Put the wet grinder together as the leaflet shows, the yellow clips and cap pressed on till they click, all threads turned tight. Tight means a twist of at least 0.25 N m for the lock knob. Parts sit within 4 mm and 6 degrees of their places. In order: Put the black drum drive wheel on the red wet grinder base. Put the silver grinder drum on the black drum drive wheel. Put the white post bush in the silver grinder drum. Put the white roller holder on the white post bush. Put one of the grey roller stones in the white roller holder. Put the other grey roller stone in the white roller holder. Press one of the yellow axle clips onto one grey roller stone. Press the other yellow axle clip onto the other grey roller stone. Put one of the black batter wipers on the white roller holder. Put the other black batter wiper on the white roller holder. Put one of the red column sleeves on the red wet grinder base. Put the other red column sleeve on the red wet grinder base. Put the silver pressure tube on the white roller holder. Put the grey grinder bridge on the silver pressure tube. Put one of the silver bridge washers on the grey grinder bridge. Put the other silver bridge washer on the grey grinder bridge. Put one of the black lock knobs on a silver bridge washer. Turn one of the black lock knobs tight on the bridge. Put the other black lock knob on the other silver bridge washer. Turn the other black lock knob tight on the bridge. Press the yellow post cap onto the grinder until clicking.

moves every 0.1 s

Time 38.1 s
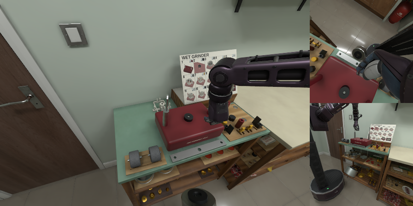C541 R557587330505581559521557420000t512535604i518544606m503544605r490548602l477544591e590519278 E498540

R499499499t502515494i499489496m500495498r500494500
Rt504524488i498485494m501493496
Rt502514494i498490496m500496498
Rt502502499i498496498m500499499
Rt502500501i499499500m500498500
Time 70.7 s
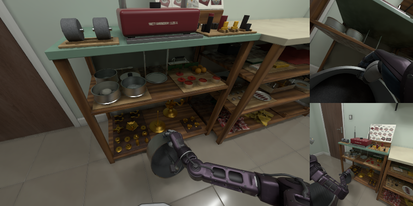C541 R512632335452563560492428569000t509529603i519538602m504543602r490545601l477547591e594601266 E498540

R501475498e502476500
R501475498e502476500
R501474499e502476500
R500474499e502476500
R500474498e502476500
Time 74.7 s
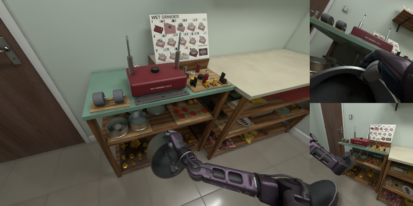C541 R512632335452563560492428569000t509529603i519538602m504543602r490545601l477547591e594602266 E498540

R500473498e502475500
R501473497e502475500
R500472498e502475500
R500473498e502475500
R500475498e501475500
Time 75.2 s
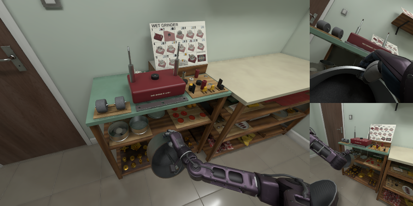C541 R512632335452563560492428569000t509529603i519538602m504543602r490545601l477547591e594602266 E498540

R500472497e502473500
R500471497e502473500
R500470497e503473500
R501472498e503474501
R500474498e502476501
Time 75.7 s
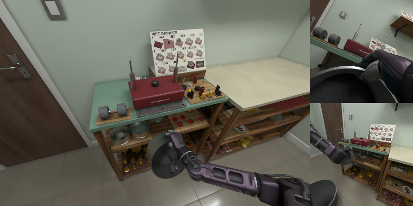C541 R513632335452563560492428569000t509529603i519538602m504543602r490545601l477547591e594601266 E498540

R500475498e502476500
R500474498e501476500
R500473498e502475500
R500473497e502475500
R500473497e502475500
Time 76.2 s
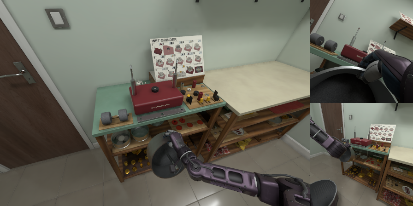C541 R512632335452563560492428569000t509529603i519538602m504543602r490545601l477547591e594601266 E498540

R500474497e502475500
R500477498e501476500
R500480498e500479500
R500486498e499487500
Re500494500
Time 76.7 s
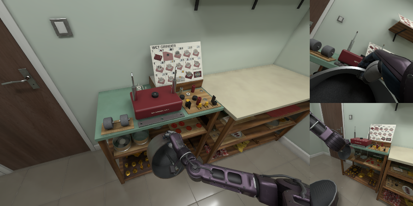C541 R512634335452563561492428569000t509529603i519538602m504543602r490545601l477547591e594602266 E498540

hold
hold
hold
R501490497
R501485498
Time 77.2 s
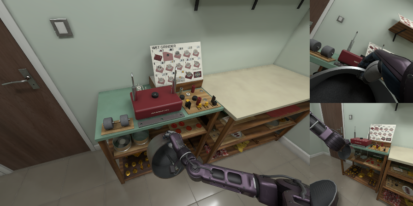C541 R513633335452563560492428569000t509529603i519538602m504543602r490545601l477547591e594602265 E498540

R502482499
R502482499
R502480499
R502478500e505488505
R502474500e506486505
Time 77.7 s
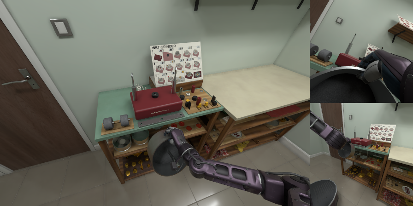C541 R513626336452563560492428569000t509529603i519538602m504543602r490545601l477547591e596598266 E498540

R503469501e506483506
R503465501e508481505
R504462501e508479506
R504459502e508476507
R505456502e509474506
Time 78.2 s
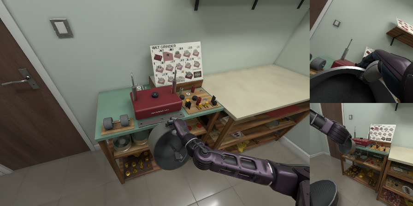C541 R515611338452563560492428569000t509529603i519538602m504543602r490545601l477547591e600590269 E498540

R505454502e507475505
R505454502e507473505
R505453503e506473505
R504454503e505473505
R504454502e504474504
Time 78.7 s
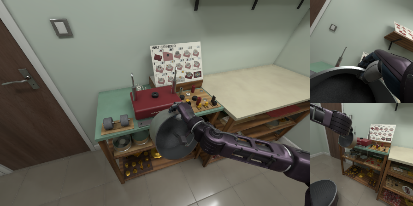C541 R518590341452564560492428569000t509529603i519538602m504543602r490545601l477547591e603578272 E498540

R505454502e505474502
R504457502e504476502
R504461501e502478502
R503464501e504477501
R503468500e503480500
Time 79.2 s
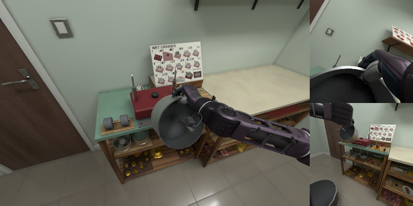C541 R520572343452564560492428569000t509529603i519538602m504543602r490545601l477547591e604567273 E498540

R502473500e502484500
R501477499
R501481499
R501482499
R501484498
